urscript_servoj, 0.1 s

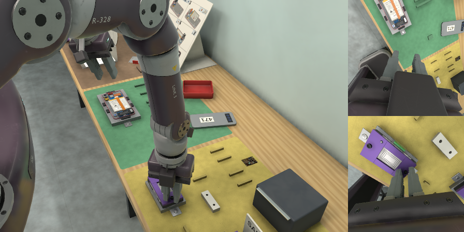R joints -25 57 32 80 -1 10 155, 408 -28 45, 2 1 -100, 77 -64 1, 15. L joints 19 -9 68 103 22 -1 15, 362 294 222, 30 11 -95, 79 -58 19, 33. Torso joints 869. Base. Camera 185 -504 674, 35 72 -60, 90 -43 0
servoj([-0.4327, 0.9901, 0.5591, 1.4003, -0.0112, 0.1721, 2.7067]) # right
rq_move(215) # right
servoj([0.3318, -0.1534, 1.1839, 1.7946, 0.3762, -0.0121, 0.2532]) # left
rq_move(166) # left
set_torso([0.869])
set_base([0.000, 0.000, 0.0000])

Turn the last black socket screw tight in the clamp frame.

servoj([-0.4332, 0.9938, 0.5583, 1.3971, -0.0052, 0.1723, 2.6957]) # right
rq_move(197) # right
servoj([0.3319, -0.1544, 1.1841, 1.7953, 0.3762, -0.0120, 0.2531]) # left
